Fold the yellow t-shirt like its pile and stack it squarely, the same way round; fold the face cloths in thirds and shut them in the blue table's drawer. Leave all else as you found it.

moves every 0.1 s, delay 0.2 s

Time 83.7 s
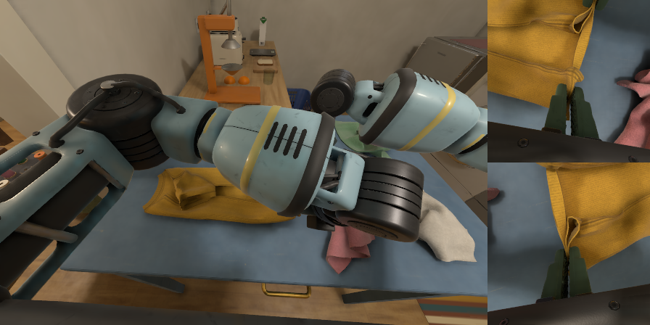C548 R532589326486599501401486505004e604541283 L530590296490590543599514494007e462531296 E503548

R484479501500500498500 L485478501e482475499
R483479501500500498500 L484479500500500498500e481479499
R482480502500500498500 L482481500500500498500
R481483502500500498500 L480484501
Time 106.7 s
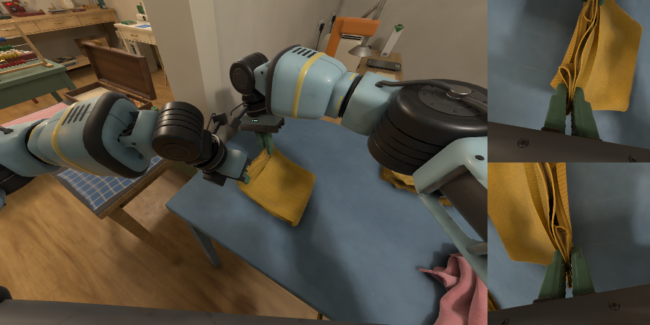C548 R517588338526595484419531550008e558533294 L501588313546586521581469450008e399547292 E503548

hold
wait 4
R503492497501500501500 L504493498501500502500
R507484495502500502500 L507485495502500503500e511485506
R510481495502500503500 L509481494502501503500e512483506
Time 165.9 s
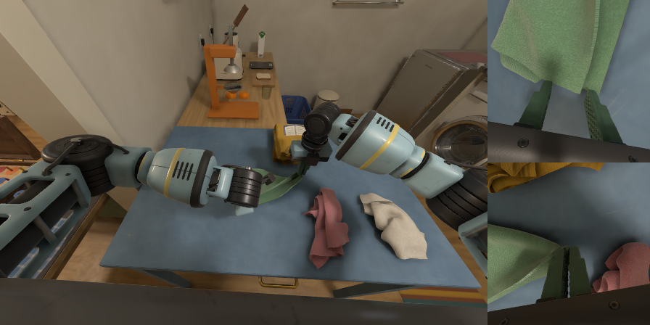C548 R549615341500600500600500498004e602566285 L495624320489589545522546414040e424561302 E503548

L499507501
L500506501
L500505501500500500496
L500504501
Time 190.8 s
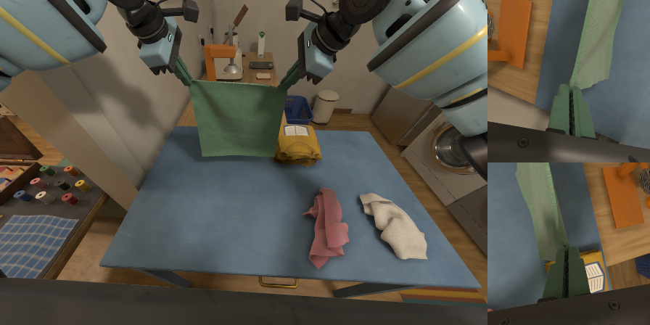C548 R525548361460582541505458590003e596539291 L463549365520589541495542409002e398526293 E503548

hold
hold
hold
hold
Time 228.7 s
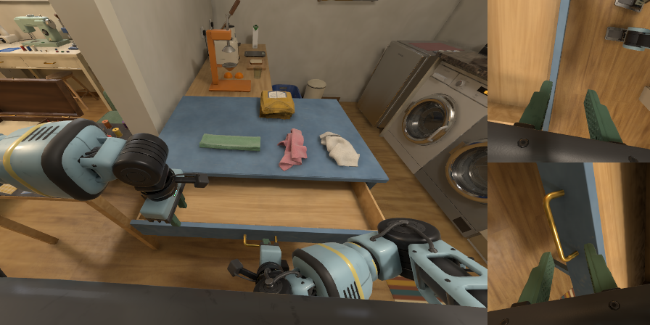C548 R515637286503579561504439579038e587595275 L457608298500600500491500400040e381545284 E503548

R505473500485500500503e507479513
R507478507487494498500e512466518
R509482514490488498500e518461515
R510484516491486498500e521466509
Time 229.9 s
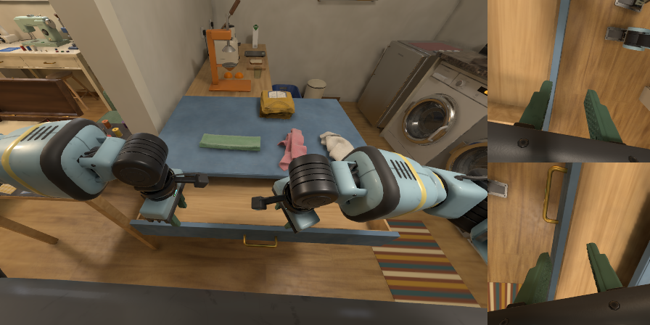C548 R527610300497599514459486590044e605564284 L457608297500600500491500400040e381545284 E503548

R510484515491486498500
R506490509494492499500
R502497503498497499500
hold
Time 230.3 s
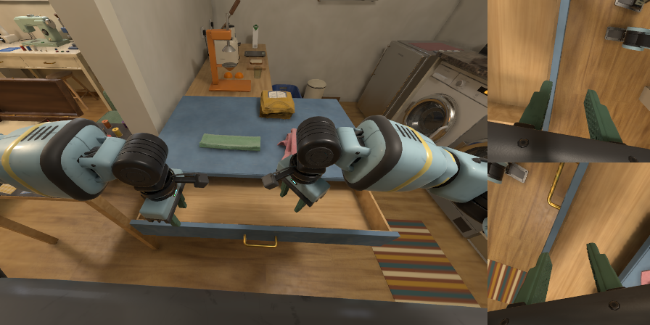C548 R531603306499600500441499581044e606558284 L457608297500600500491500400040e381545284 E503548

hold
B501500500
B508501500
B520503500
B534505500
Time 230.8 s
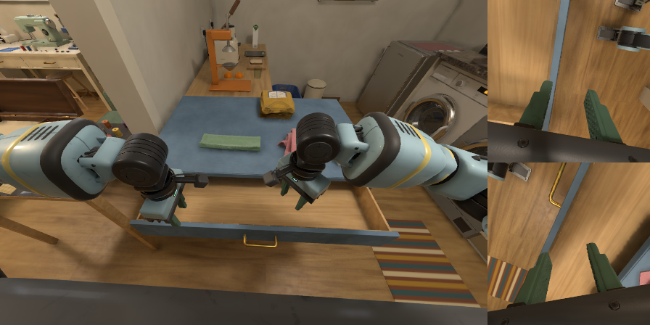C548 R531603307500600500440500580044e605557285 L457608297500600500491500400040e381545284 E503548

B546507500
B554508499
B558508499
B558508500
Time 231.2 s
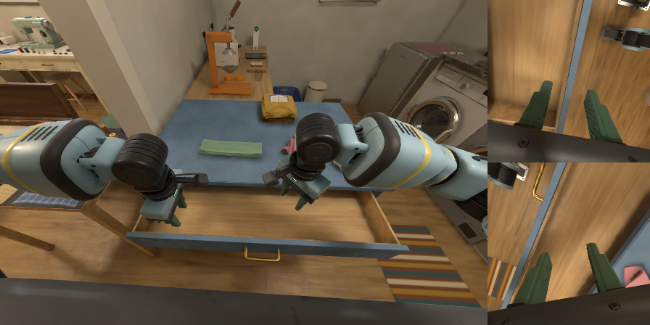C548 R531603307500600500440500580044e605558285 L457608298500600500491500400040e381545284 E503548

B554508500
B547507500
B536505500
B523504500
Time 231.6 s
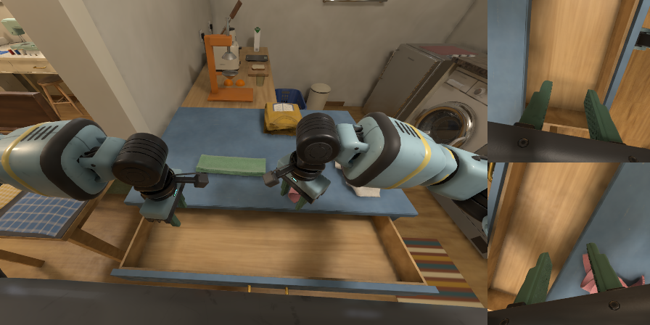C548 R531603306500600500440500580044e605557284 L457608297500600500491500400040e381545283 E503548

B510502499
hold
hold
hold
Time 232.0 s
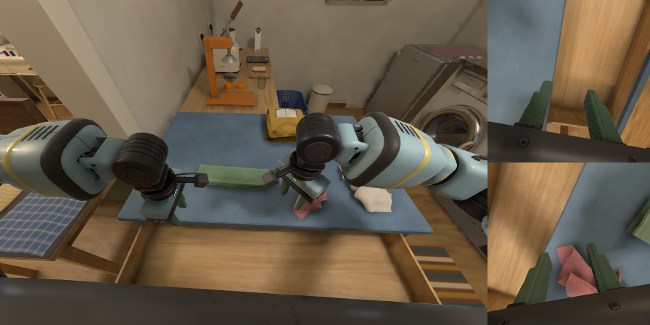C548 R531603306500600499440501580044e605557284 L457608297500600500491500400040e381545283 E503548

hold
hold
hold
hold
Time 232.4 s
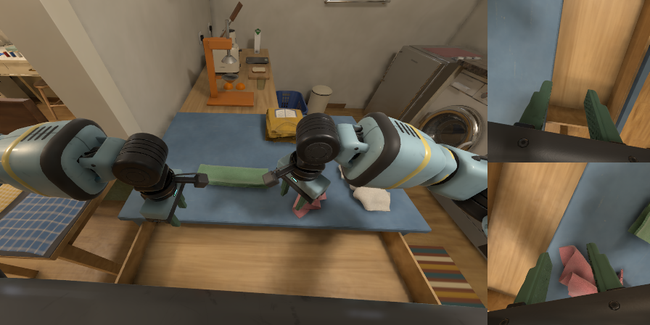C548 R531603307500600500440500580044e605558285 L457608297500600500491500400040e381545284 E503548

R499502504499507500500 L500501506499495500500
R497503508499515501500 L500502512499490499500
R497504510499518501500 L500503514499488499500
R497503510498518501500 L500503514499488499500
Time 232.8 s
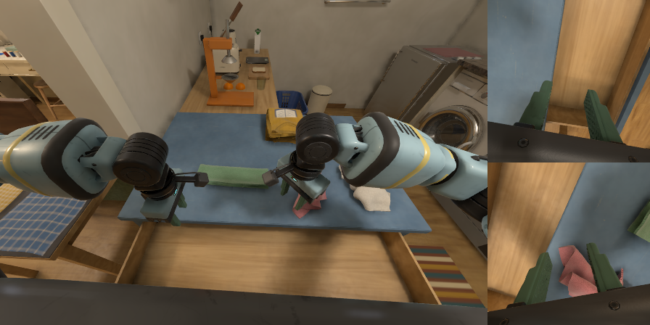C548 R531603307500600499443501582044e605558285 L457608299500600499494499400040e381545284 E503548

R496503509498517501500 L500502514499488499500
R496504509499517501500 L499502514499488499500
R497504510499518501500 L499503514499488499500
R497503510499518501500 L500503513499488498500
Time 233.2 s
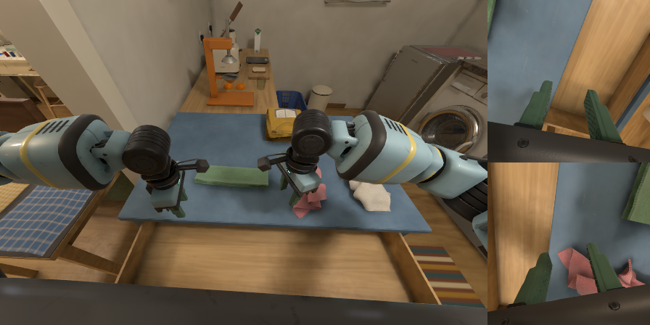C548 R530605312498600497467502594044e603560286 L457609305502600498513498401040e382546285 E503548

R497503510499517501500 L500502513499488498500
R497504510498517501500 L500502514499488499500
R497504510498517501500 L500502514499488499500
R497504510499517501500 L500502514499488499500
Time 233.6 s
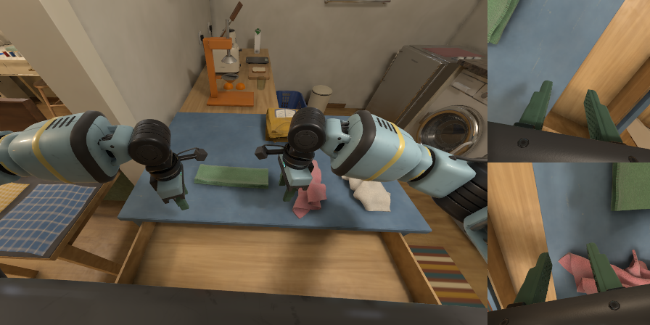C548 R528606316496600496494504600044e601561287 L457611310505600497531495405040e382547285 E503548

R497503510499518500500e496500502 L500502514499488499500
R496503510499518501500e496499502 L500503514499489499500
R496503510499517501500 L500503514499489499500
R497504510498517501500 L500503514499488499500
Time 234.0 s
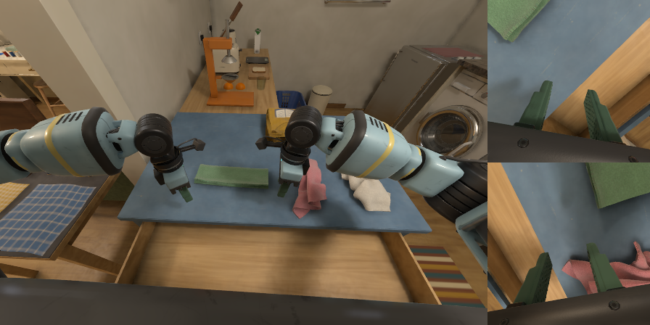C548 R527608320493600494521507598044e599562287 L457612317507600496548493412040e384548286 E503548

R497503510498517501500 L500502514499488499500e503499503
R497503510499517501500 L500502514499488499500e503498503
R497504510499517501500 L500502514499488499500
R497504510499518501497 L500502514499488499500
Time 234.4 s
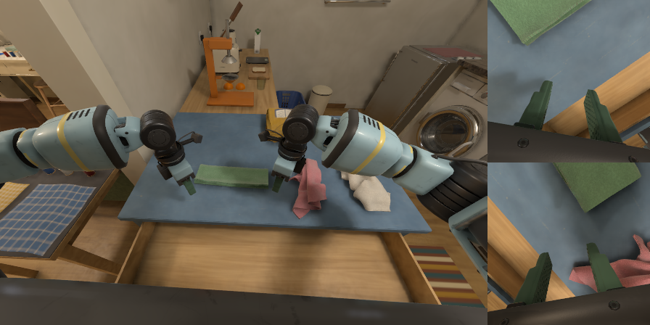C548 R525609325490599494546510588044e597563288 L457613323509599495563491423040e385549287 E503548

R497504510499518501500 L500503514499488499500
R497503510499517501500 L500503514499488498500
R497503510498517501500 L499502514499488498500
R496503510498517501500 L499502514499488499500
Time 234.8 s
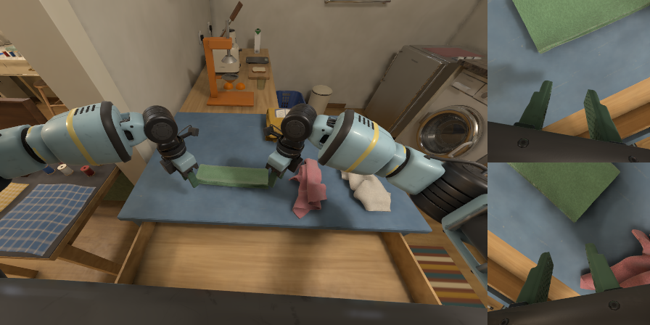C548 R524611329487599495568512573041e595565288 L457614329511599495576488436040e387549288 E503548

R496504510499517500500 L500502514499488499500
R497504510499518500500 L500502514499489499500
R497503510499518501500 L500503514499489499500
R497503510499517501500e496499501 L500503514499488499500
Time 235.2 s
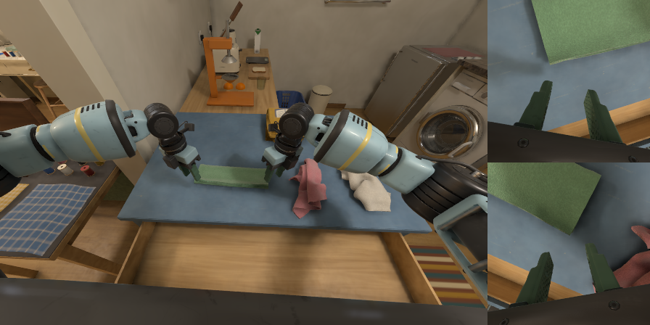C548 R522612334485599496584515552041e592566289 L457615335514599496586486451040e389550290 E503548

R497504510498517501500 L500502514499488499500
R497504511499517501500 L500502514499488499500
R497505510499517501500 L500503514499488499500
R497503510499518501500 L500502514499488499500
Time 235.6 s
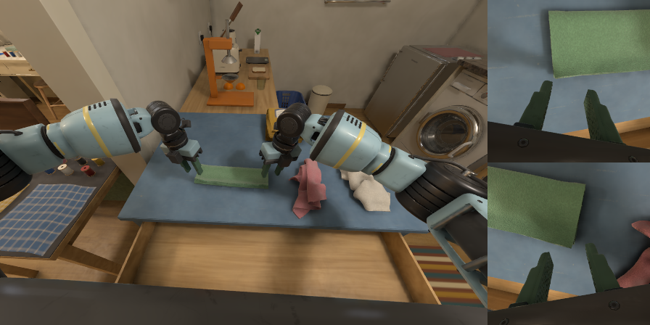C548 R521614338483599498595517527041e590567290 L457617342516599497593484467040e391552291 E503548

R497503511499518501500 L500502514499488499500
R497504510499516501500 L500504513499489499500
R498509506499509501500 L500509509499493499500e505502503
R500515502500503500500 L500515503e503504501
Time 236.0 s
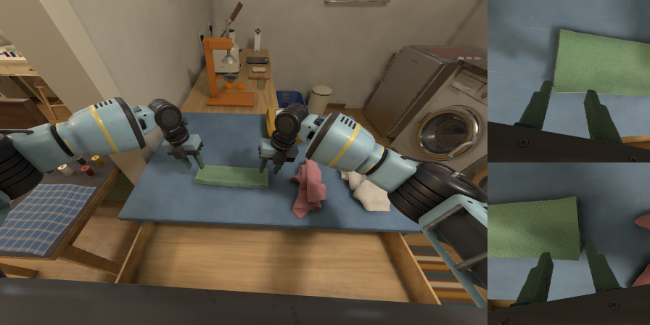C548 R520616343481598501598519500041e587569290 L457618348518598498597482486040e394553293 E503548

R501518500 L499517501e502507500
R500518500500500500500 L499518500e502508500
R500519499 L500519500
R500517500 L500517500
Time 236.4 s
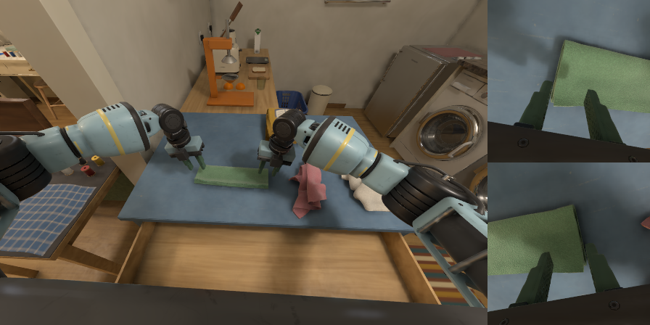C548 R519621345481598502598519492041e586571290 L457623350519598498598481492040e396555294 E503548

R500512500 L500512500
R500507500 L500507500
R500505500 L500505500
R500506500 L500505500
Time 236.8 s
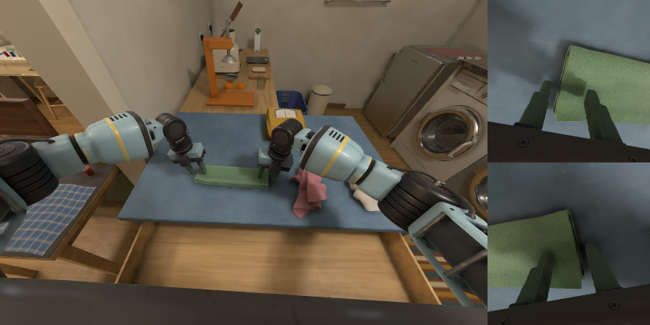C548 R519628344481598502598519491041e585574289 L456630350519598498598481492040e397558293 E503548

R500506499 L500505500
R500505500 L500504501
R500503500 L500503501
hold
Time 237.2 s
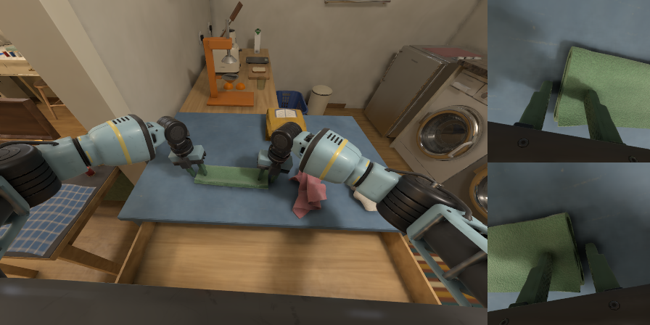C548 R519631344481598502598519491041e585576289 L457633350519598498598481492040e397559293 E503548

hold
L500500500
hold
L500501500
R500501500500500500495 L500502500500500500496
R499501500500500501500 L501502500500500499500
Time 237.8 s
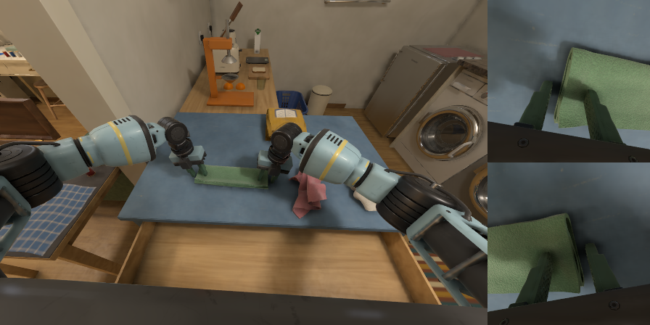C548 R519631345481598502598519492041e585576289 L457633350519598498598481492040e398560294 E503548

R498501500500500503492 L502501500500500497494
R499502500500500503500 L501501500500500497500
R499502500500500503495 L501501500500500497495
R498502500500500503500 L502501500500500497500
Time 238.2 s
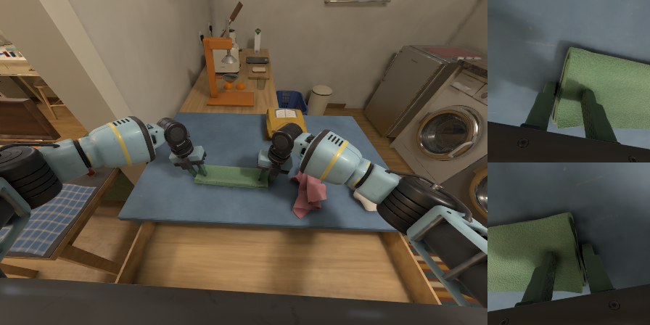C548 R518631345478598502597522492033e585576288 L457634350522598498597478492033e397560293 E503548

R499502500500500503495 L502501500499500497495
R498502500500500503500e504500499 L503501500499500496500
R499502500500500503495e504499499 L502501500500500497495
R498502500500500503500 L502500500500500498500
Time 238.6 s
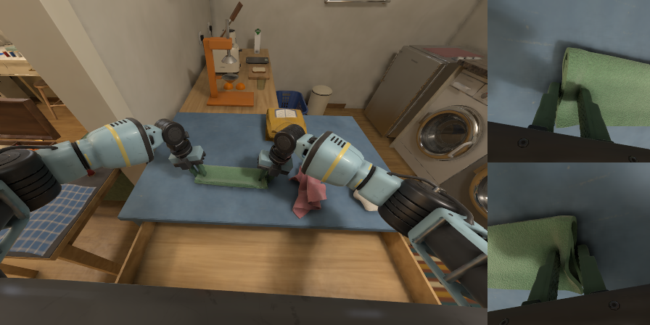C548 R518631345473596502596527492023e586577287 L458633350527596497596473492024e396561293 E503548

R499502500500500502494 L502501500500500498494
R499502500 L502501500
R500502500500500500495 L501501500500500499495
R499502500500500501500 L502501500
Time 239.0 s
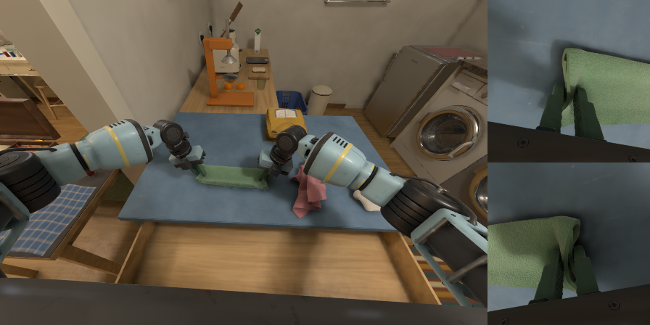C548 R517631345469595503595531492014e587577287 L459633350530595498595470492014e396562292 E503548

R499502500500500501496 L501501500499500499497
R499502500500500501500 L502501500
R499502500500500501495 L502502500500500499500
R498501500499501501495 L502501500500500498500
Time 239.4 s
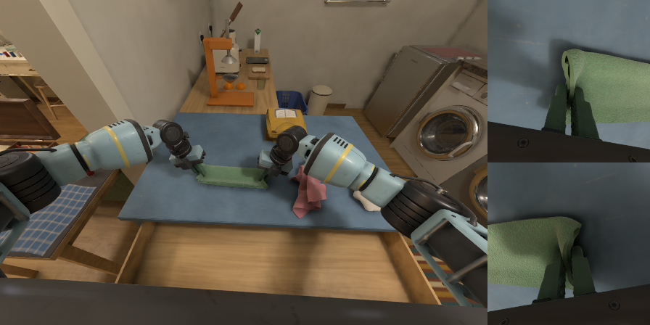C548 R516631345468595503594532492009e587578287 L459633350532595497594468492007e396562292 E503548

R498502501499501501500 L502501500
R499501501500500501500
L502501500
R500501500 L501500500
